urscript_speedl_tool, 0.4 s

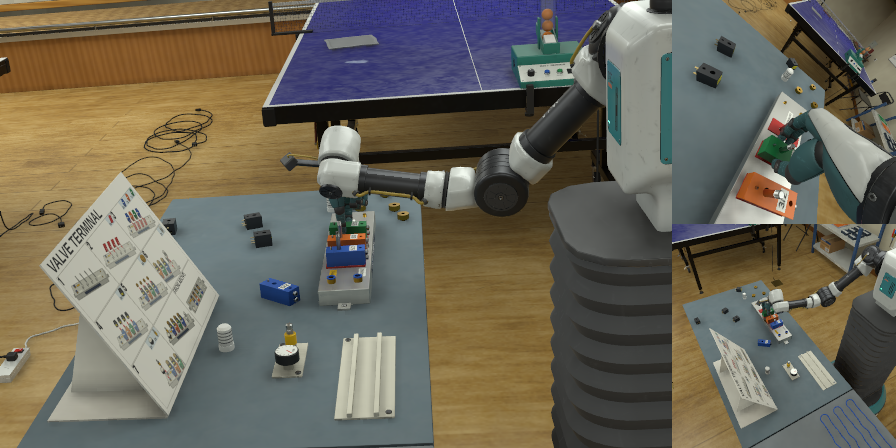R -48 726 1855, -1 100 1, 8 -1 100, 24, tips 15 27 124, 22 66 126, 5 66 125, -10 43 56, -22 42 51. Base. Camera 795, -3 36 93, 100 9 0

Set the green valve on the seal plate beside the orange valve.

speedl(in_tool([0.001, 0.000, 0.010, 0.00, 0.00, 0.00]), a=5)
rq_move(227)
set_thumb([-0.010, -0.083, 0.035])
set_index([0.003, 0.047, 0.018])
set_middle([0.000, 0.036, 0.017])
set_ring([0.000, 0.000, 0.000])
set_little([0.000, 0.000, 0.000])
set_base([0.000, 0.000, 0.000])
